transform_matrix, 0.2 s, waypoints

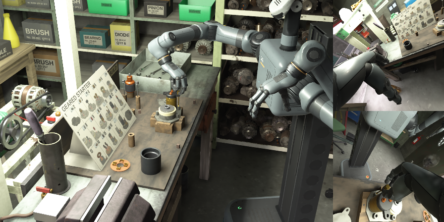R 481 -153 964, -3 3 -100, -67 74 4, 19, tips 17 29 124, 25 65 125, 6 65 124, -13 40 67. L 248 422 1176, 0 1 -100, -100 0 0, 96, tips 17 13 122, 29 -106 123, 6 -107 125, -18 -107 121. Base. Camera 677 1584 1848, -7 -87 -49, -100 8 -1
right matrix: -0.743 -0.669 -0.027 0.481 -0.669 0.742 0.034 -0.153 -0.003 0.043 -0.999 0.964; gripper: 0.019; thumb: 0.017 0.029 0.124; index: 0.025 0.065 0.125; middle: 0.006 0.065 0.124; ring: -0.013 0.040 0.067
left matrix: 0.000 -1.000 -0.004 0.248 -1.000 0.000 0.007 0.422 -0.007 0.004 -1.000 1.176; gripper: 0.096; thumb: 0.017 0.013 0.122; index: 0.029 -0.106 0.123; middle: 0.006 -0.107 0.125; ring: -0.018 -0.107 0.121
base: 0.000 0.000 0.000

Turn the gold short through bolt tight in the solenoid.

right matrix: -0.744 -0.668 -0.026 0.482 -0.668 0.743 0.033 -0.153 -0.003 0.042 -0.999 0.964; gripper: 0.011; thumb: 0.017 0.034 0.124; index: 0.024 0.060 0.125; middle: 0.006 0.061 0.124
